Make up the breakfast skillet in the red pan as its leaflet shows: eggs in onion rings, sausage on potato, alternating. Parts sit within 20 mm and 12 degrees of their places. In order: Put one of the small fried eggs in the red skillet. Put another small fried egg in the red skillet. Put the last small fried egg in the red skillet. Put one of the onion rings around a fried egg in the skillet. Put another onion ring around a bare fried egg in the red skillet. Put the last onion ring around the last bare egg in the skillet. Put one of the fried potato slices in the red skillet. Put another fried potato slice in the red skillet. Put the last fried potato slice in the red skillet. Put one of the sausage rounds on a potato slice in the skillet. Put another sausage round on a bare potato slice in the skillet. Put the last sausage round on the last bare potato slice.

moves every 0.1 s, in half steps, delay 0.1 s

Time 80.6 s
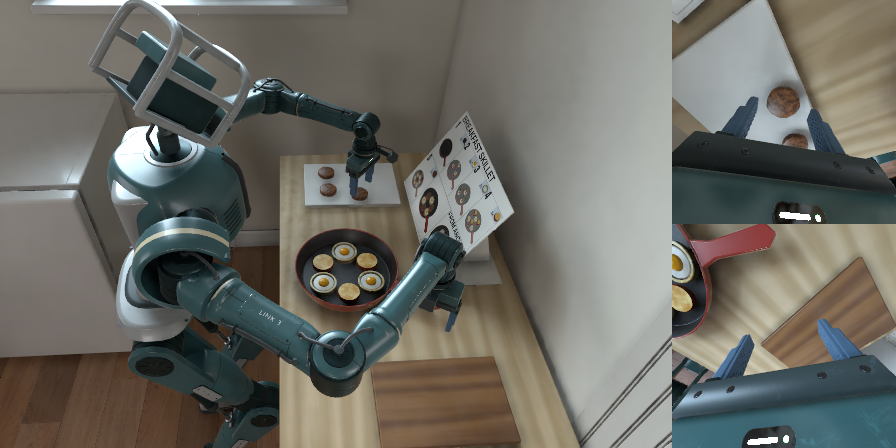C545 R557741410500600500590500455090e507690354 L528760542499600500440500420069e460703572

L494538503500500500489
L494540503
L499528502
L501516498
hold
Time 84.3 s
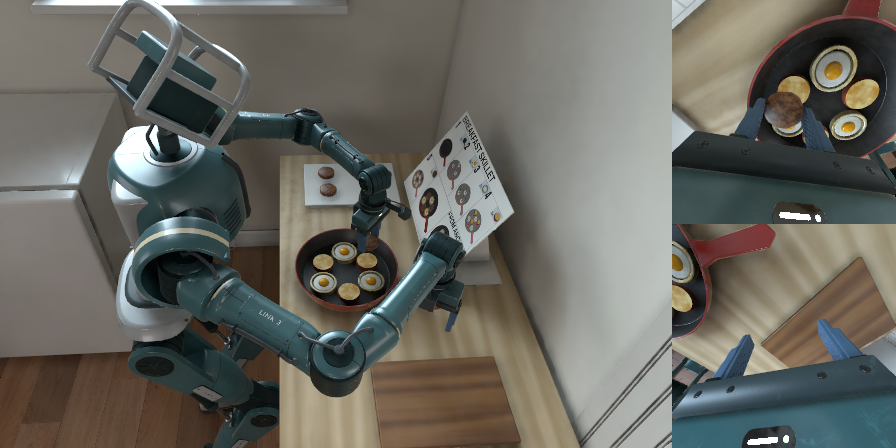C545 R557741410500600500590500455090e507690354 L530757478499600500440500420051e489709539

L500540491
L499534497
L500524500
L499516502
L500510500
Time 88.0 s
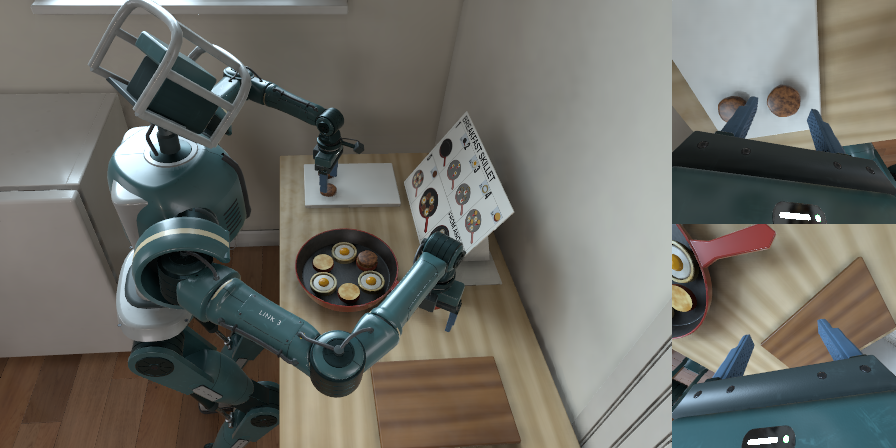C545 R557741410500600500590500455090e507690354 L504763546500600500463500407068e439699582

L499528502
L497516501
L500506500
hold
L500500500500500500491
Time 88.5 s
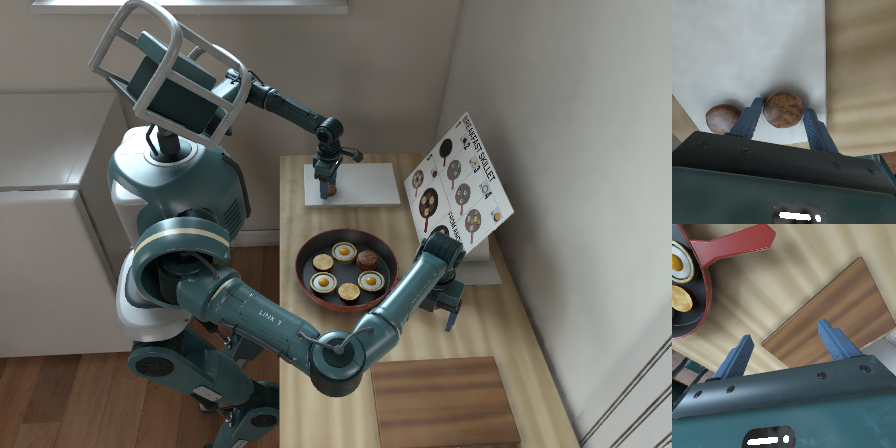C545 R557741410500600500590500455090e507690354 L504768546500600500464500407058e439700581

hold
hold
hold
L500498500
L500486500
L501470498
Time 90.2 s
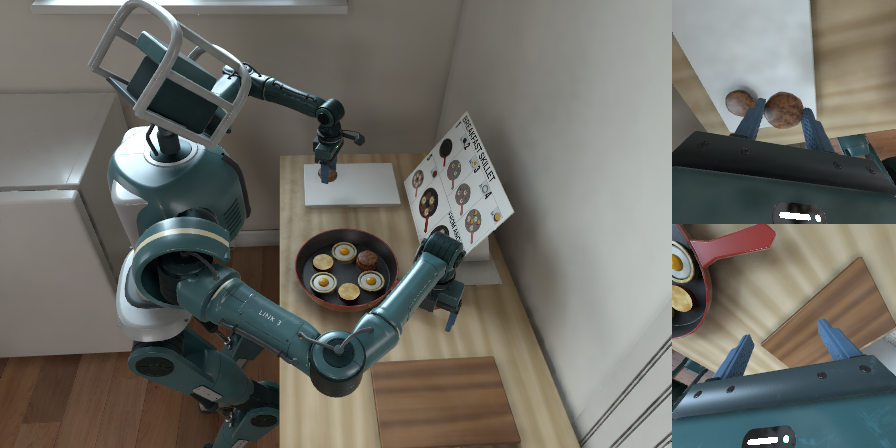C545 R557741410500600500590500455090e507690354 L504753546500600500464500407051e438696582

L498500446500470500500
L496500429500464500500
L496500413500462500500
L496500401500460500500e559520476
L495500394498460499500
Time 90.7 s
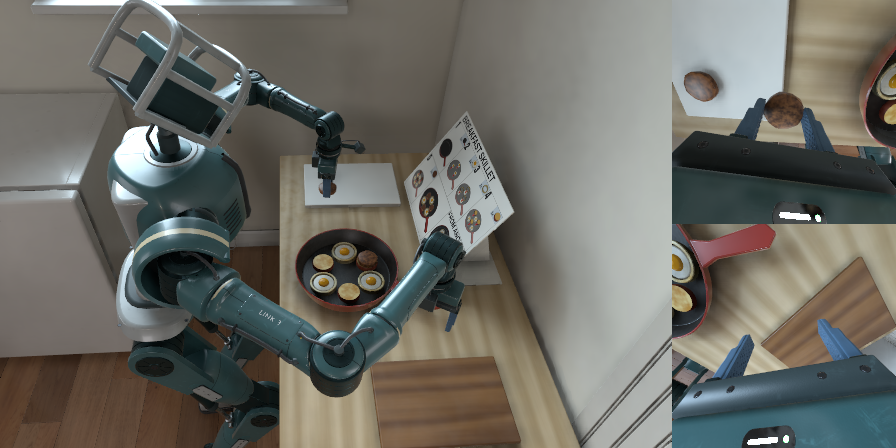C545 R557741410500600500590500455090e507690354 L503753526499600500497500400051e449701578

L497498395498460499500
L495500394498460499500
L495500394500460500500
L494500396500460500500
L496502397498460499500
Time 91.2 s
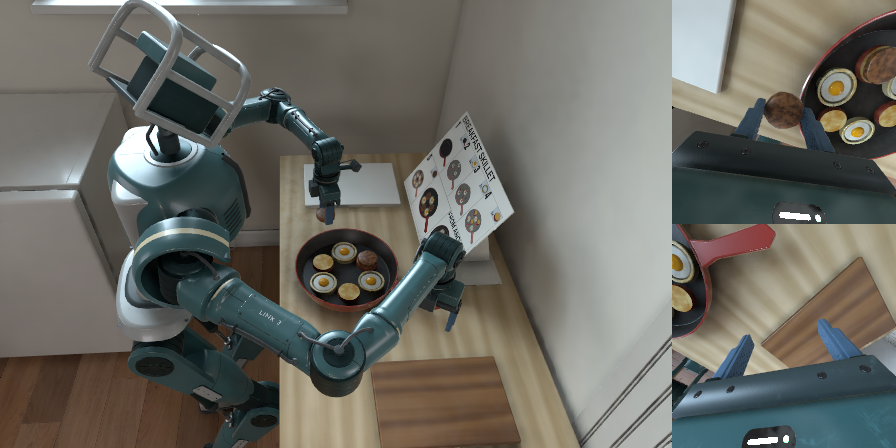C545 R557741410500600500590500455090e507690354 L502753498500600501532501405051e468709565

L495506403498460499500e562518434
L496508410497460501500e558500438
L498514423498466499500e546502443
L499524437498474499500e530514450
R500500500 L497536461500486500500
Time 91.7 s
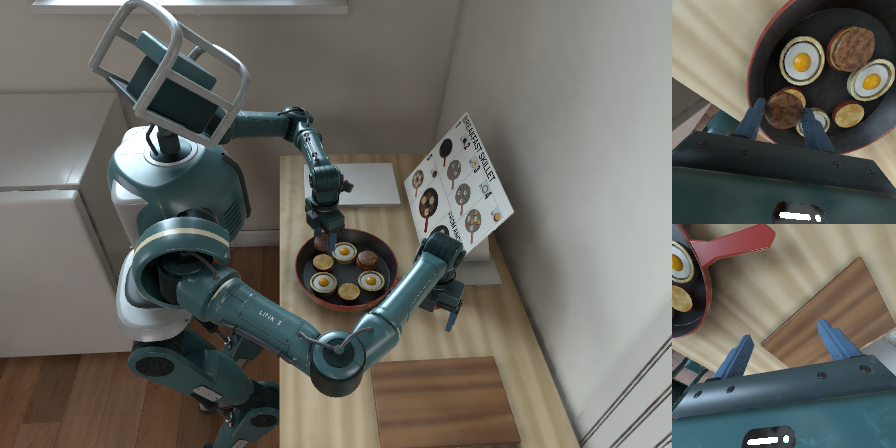C545 R557741410500600500590500455090e507690354 L501757477500600500560500420051e482713549

L498540483
L500538496
L500532500498500499500
L500524500
L500516500
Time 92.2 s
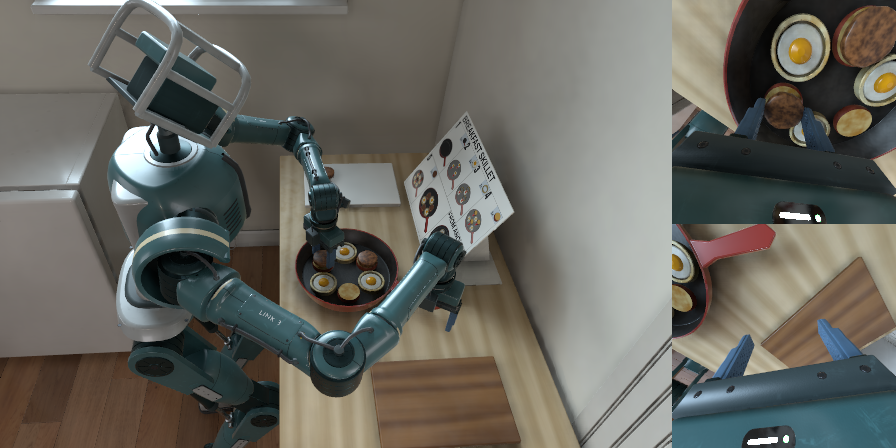C545 R557741410500600500590500455090e507690354 L501765474500600500562500421051e481717547

L500508500
L500504500500500500511
hold
hold
hold
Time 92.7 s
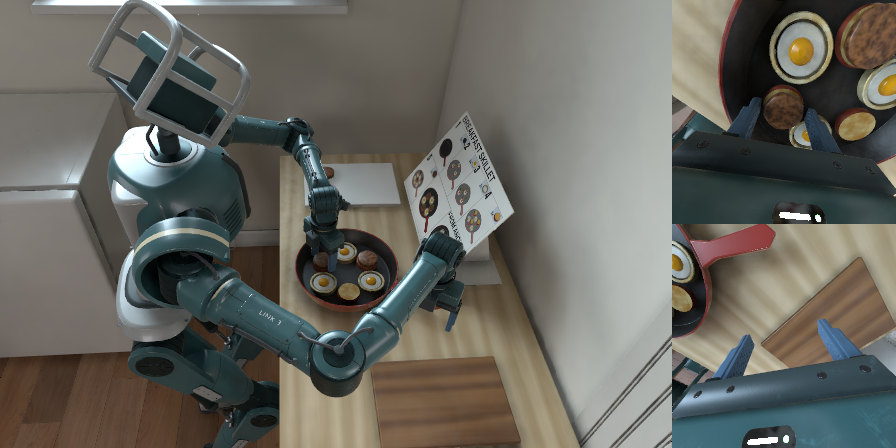C545 R557741410500600500590500455090e507690354 L501767474500600500562500421062e480718547

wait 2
L500484500
L500466504500500500508
L501450519500502500500
L501444539500504500500
L500452569502506501500
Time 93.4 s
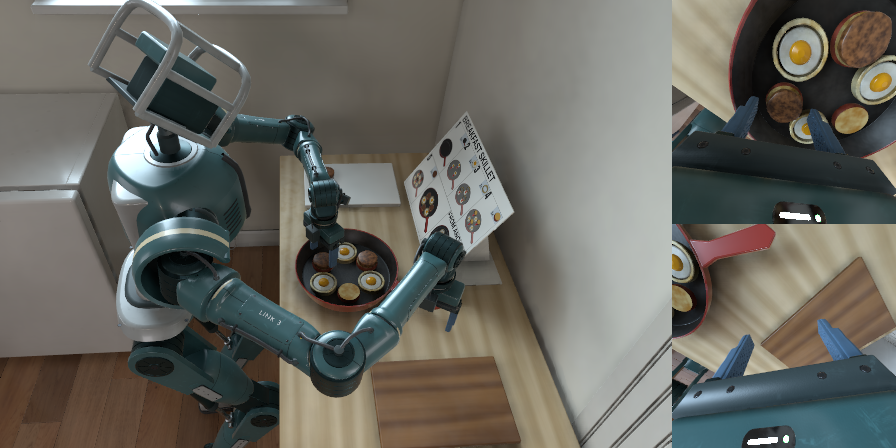C545 R557741410500600500590500455090e507690354 L501761476500600500561500421070e481715548

L500468594502508501500
L502486607500508500500
L503496609500508500500
L502500611502508501500e420468572
L502500611502508501500e422464561
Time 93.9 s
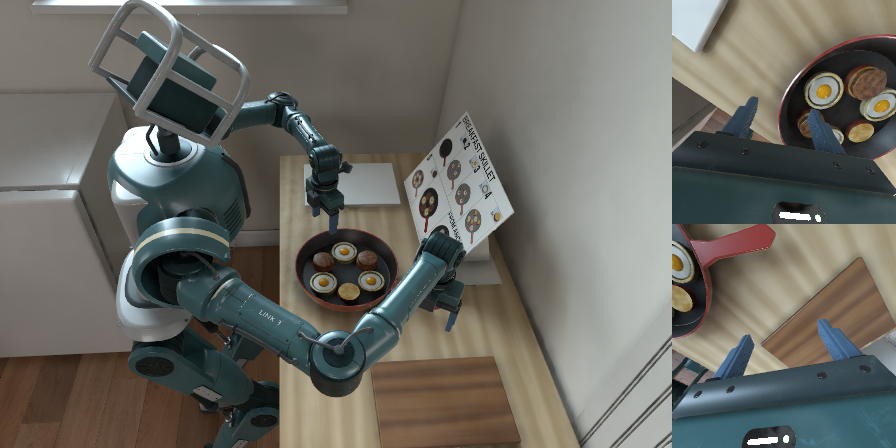C545 R557741410500600500590500455090e507690354 L501753499501600500556499417070e468708566

L502500611500506500500
L502500611500506500500
L502500611502508501500
L502500611502508501500
L500500610500506500500
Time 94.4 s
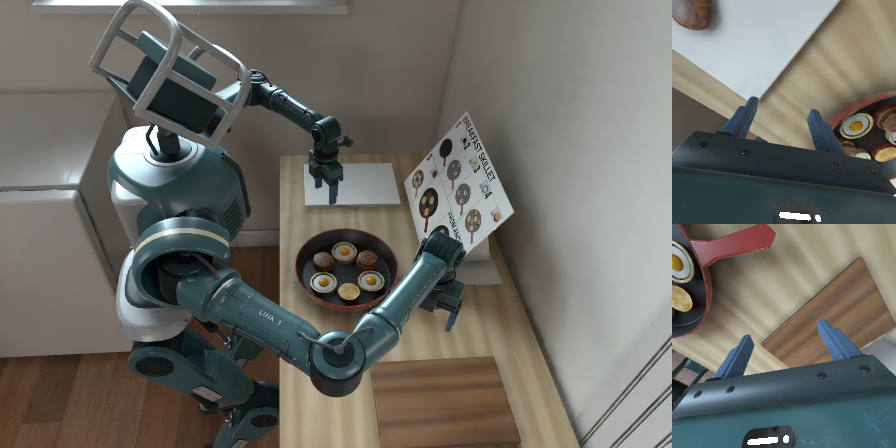C545 R557741410500600500590500455090e507690354 L502753531500600500550500413070e443698581

L500502610500506500500
L500506610502508501500
L502510607502508501500
L502518591502508501500
L501526567500508500500
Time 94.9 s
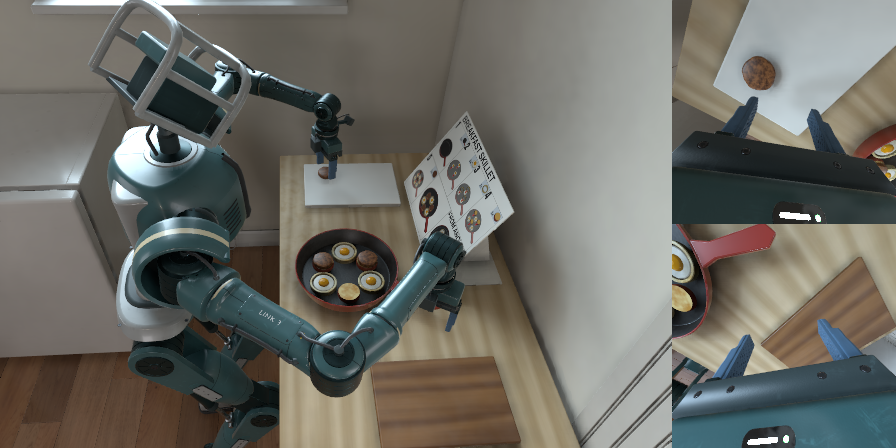C545 R557741410500600500590500455090e507690354 L502755559500600500544500410070e431693584

L500530541500506500500
L500526521501504498500
L499516506
hold
L500500500502500501500
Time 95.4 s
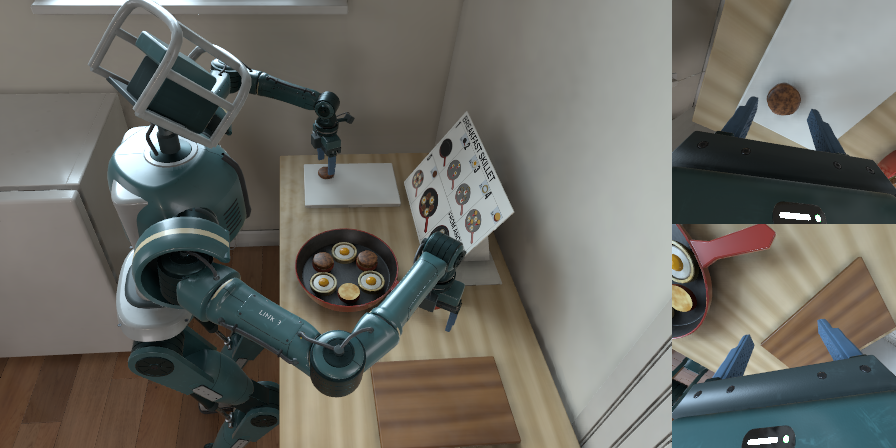C545 R557741410500600500590500455090e507690354 L502761567500600500540499408070e430694584

hold
hold
L503518499
L505536498500500500488
L503540499
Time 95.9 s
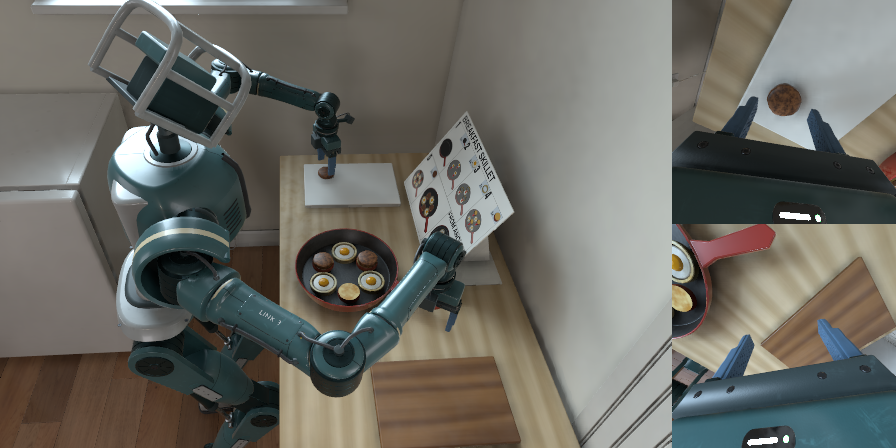C545 R557741410500600500590500455090e507690354 L503763567500600500540500408070e431695584

L500528500
L500514500
hold
hold
L500500500500500500491
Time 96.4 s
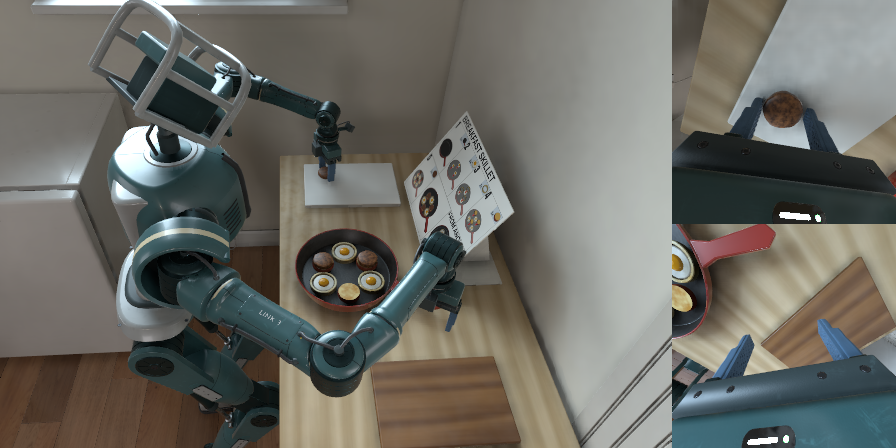C545 R557741410500600500590500455090e507690354 L503768567500600500540500409058e432696583

hold
hold
hold
L500498500
L500486500
L500470500
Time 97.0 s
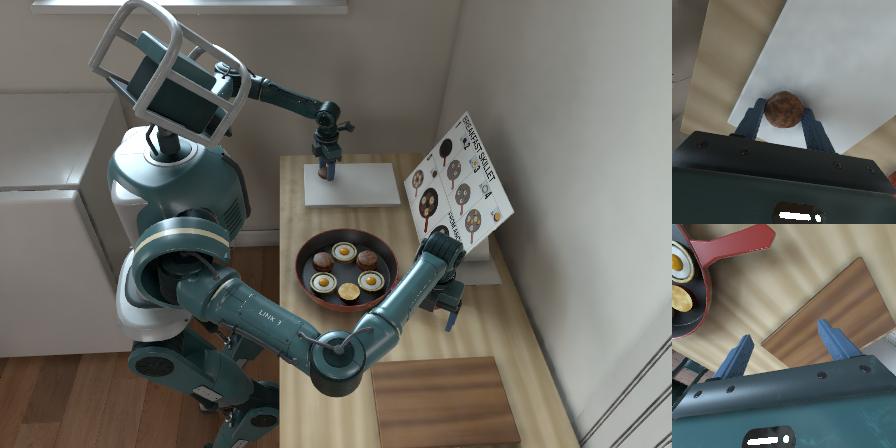C545 R557741410500600500590500455090e507690354 L503768567500600500540500409051e431696583

L500452500
L500440500
L500444500
L500458500
L500478500
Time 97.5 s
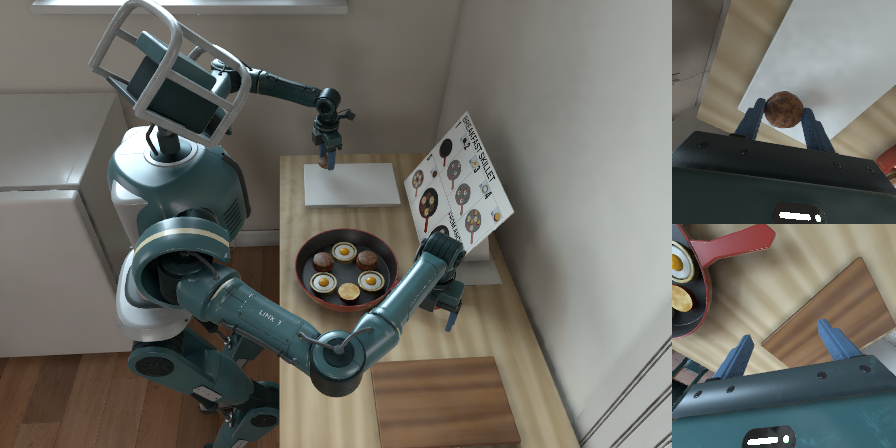C545 R557741410500600500590500455090e507690354 L503755567500600500540500408051e430693584

hold
hold
hold
hold
L503500483
L505500462e514498499
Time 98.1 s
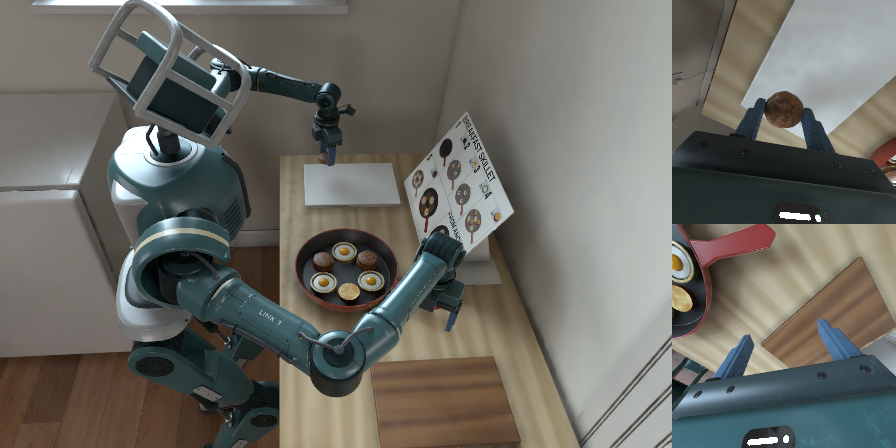C545 R557741410500600500590500455090e507690354 L503753567500600500540500408051e430693584

L509500439
L512498422
L513500404498500499500
L515500392
L515500384
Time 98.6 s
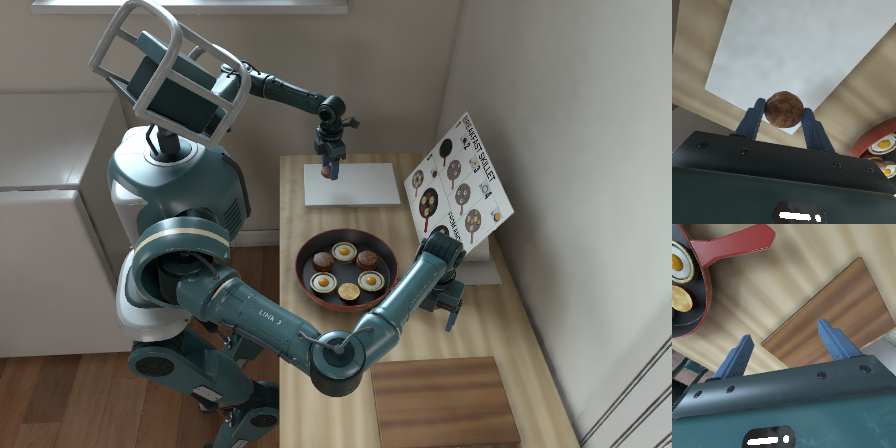C545 R557741410500600500590500455090e507690354 L506753544500600500540500408051e441696582

L516500383
L515500384
L515500384e584520458
L515500384
L515500384
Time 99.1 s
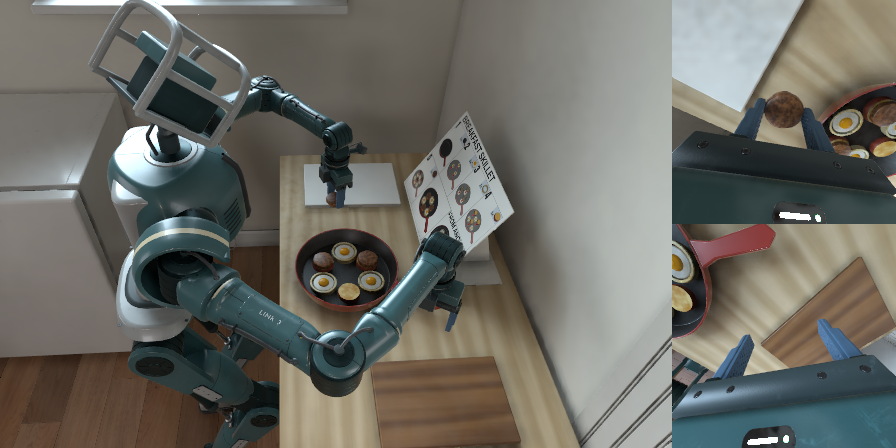C545 R557741410500600500590500455090e507690354 L510753514500600500540500408051e462703572

L515500384
L516500385
L515500384
L515500384
L515500384e563508409
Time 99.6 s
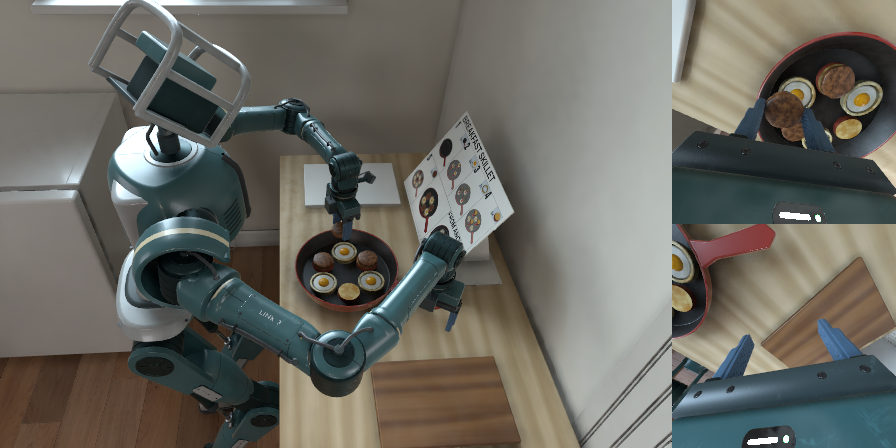C545 R557741410500600500590500455090e507690354 L513753487500600500540501408051e478708556

L514500386e556504405
L514502393e546500411
L512506401498502499500
L511512415
L508522429
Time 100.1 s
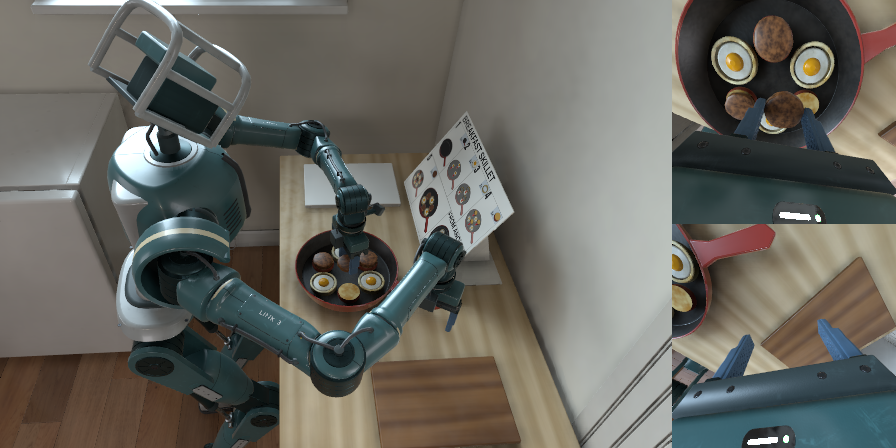C545 R557741410500600500590500455090e507690354 L517755457500600500540500408051e493710527

L506534453
L503542474
L501542489
L499534497
L500524500
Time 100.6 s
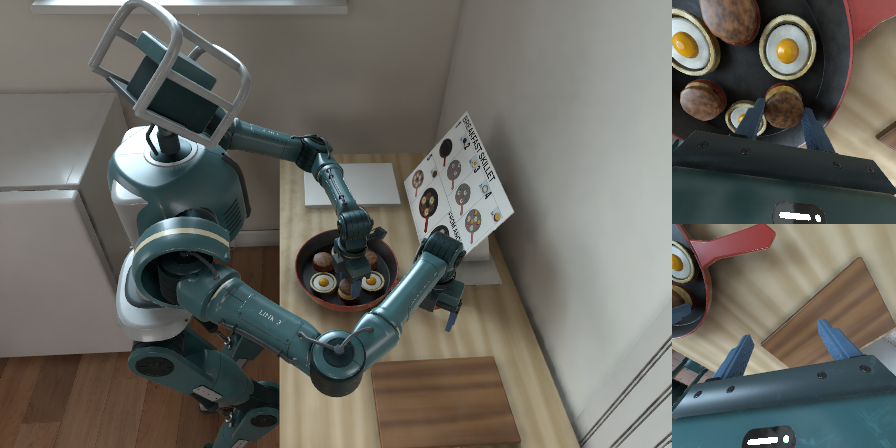C545 R557741410500600500590500455090e507690354 L517764450500600500540500408051e493714521

L502516501
L502510501
L500504500500500500511
hold
hold
